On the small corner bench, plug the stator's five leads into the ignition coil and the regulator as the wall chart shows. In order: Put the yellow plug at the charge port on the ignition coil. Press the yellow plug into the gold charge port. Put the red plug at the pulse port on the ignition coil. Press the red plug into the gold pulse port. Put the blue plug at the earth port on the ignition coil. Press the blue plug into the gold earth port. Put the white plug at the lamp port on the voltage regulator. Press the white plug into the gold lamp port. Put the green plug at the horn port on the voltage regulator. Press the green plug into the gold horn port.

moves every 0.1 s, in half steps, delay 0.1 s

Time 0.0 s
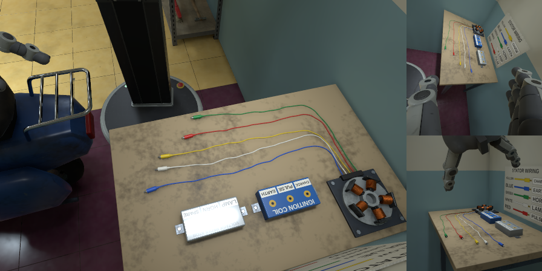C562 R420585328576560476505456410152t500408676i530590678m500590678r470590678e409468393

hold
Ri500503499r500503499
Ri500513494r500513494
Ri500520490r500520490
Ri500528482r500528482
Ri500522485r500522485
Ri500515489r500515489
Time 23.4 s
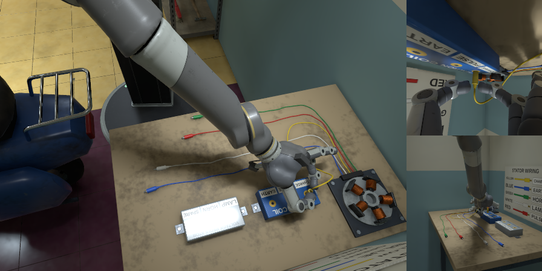C562 R579649293574556463543502590014t500481658i530623659m500518660r470622659e460543343

Rt500501500
hold
Rt500501500
hold
R498498500
R489492507
R475484514
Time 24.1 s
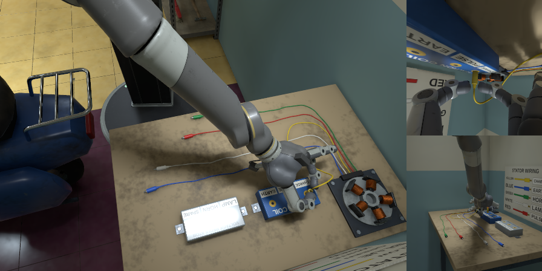C562 R579649293574556463543502590013t500481658i530624657m500517660r470625657e460543343

R458476522500498504500
R447472529501494512500
R442474540505488526500e493410515
R434478547508482537500e517388530
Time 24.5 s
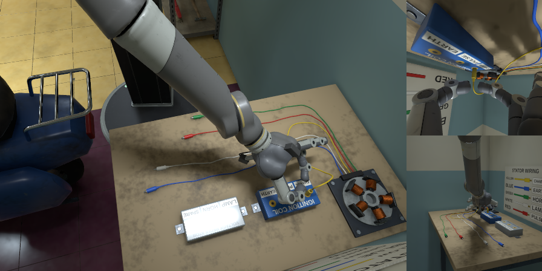C562 R570645298573559465541503591013t500481658i530624657m500517660r470625657e455532344

R436482546508480543500e545382546
R438486544509480547500
R444490542509480549500
R446494542509480549500e574432559
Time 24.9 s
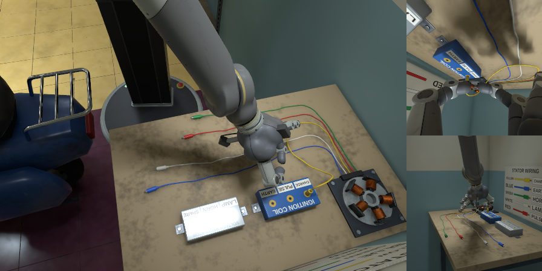C562 R555641308556580477526509596013t500481658i530624657m500517660r470625657e462509352

R448494539507480550500e576446559
R452494541507480550500
R450498539509480551500
R450500539509480551500
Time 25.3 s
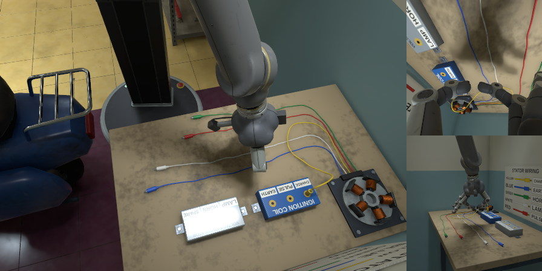C562 R543641317527596488507510599013t500481658i530624657m500517660r470625657e475497363

R450504539507480550500
R450504539507480550500
R448508541507480550500
R448512541507480550500
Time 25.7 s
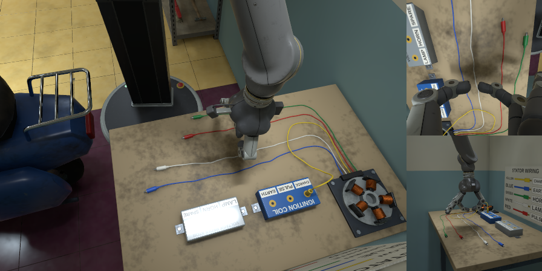C562 R530641326492600495489504599013t500481658i530624657m500517660r470625657e488497371

R444516544507480550500
R440522544507480550500
R442528540506482546500
R445534534506486540500
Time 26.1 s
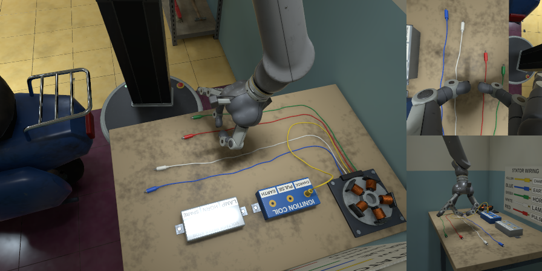C562 R517645335459591496474492596013t500481658i530624657m500517660r470625657e500503377

R456538524503490526500
R471534513501494512500
R484520506
hold
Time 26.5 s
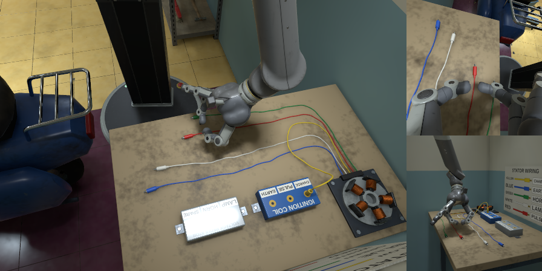C562 R507652340442581494469484594013t500481658i530624657m500517660r470625657e508512379

hold
hold
R482512500
R464526498
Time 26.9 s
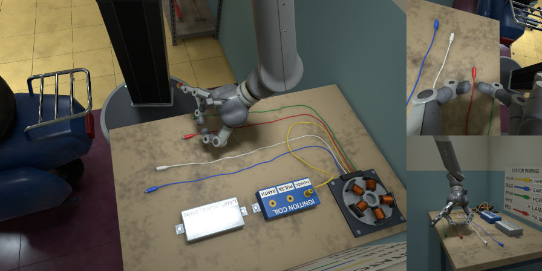C562 R506653341442581494469484594013t500481658i530624657m500517660r470625657e508512379

R459534496500500502500e503518494
R467536495
R480534500498498500500
R488526499
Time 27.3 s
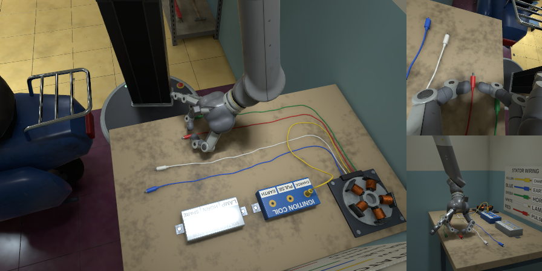C562 R498661340441581494469484594013t500481658i530624657m500517660r470625657e508516377

R496514500
hold
Rt500499501
Rt500503501m500496500
R500502500502500500500t500504501m500495500
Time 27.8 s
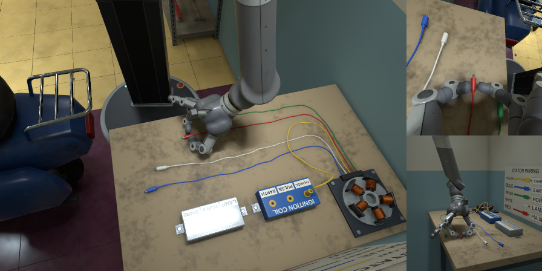C562 R497663340441581493468485594012t500482657i530624657m500517660r470625657e509519376

Rm500495500
Rt500504501m500495500
Rt500499500m500499499
Rt500506496i500497503m500487492r500496503
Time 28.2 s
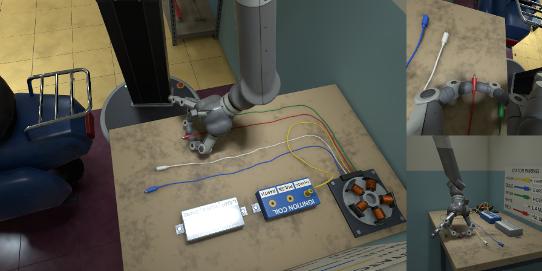C562 R497663339441581494468485594004t500485658i530624657m500513661r470625657e509519376

Rt500514490i500493506m500476482r500493506
R500502502t500519486m500469475r500493506
Ri500492506r500492506
Rt500520486i500492506m500467475r500492506
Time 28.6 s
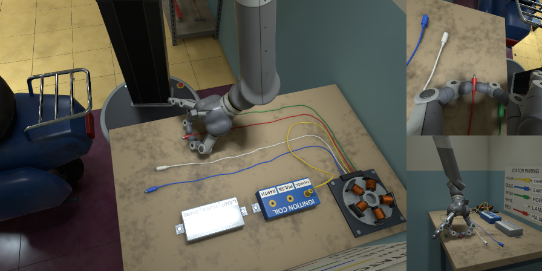C562 R497663339441581494468485594004t500485657i530618662m500513660r470618662e509519376

Ri500492506r500492506
Ri500492505r500492505
Ri500492505r500492505
R500500502i500492505r500492505
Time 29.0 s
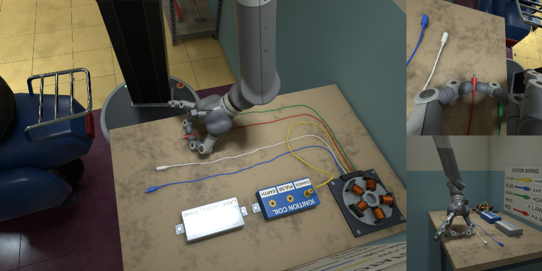C562 R497663340441581494468484594004t500485657i530609669m500513660r470608669e509519376

R500490500i500492505r500492505
R504474498
R509458493500502496500t500518488m500471478r500495503
R515446488499504490500t500515491i500495502m500475483r500495503
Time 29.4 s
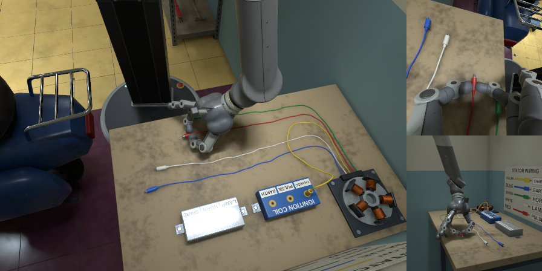C562 R498660339442581494468484594004t500485658i530600674m500512661r470600674e508516376

R530436475495510474500t500511493i500495502m500480487r500495502
R545432463494518460500i500497501m500482488r500498500
R552440457494522454500t500513492i500498501m500479486r500501499
R554452455493522452500t500511493i500498501m500482488r500499500
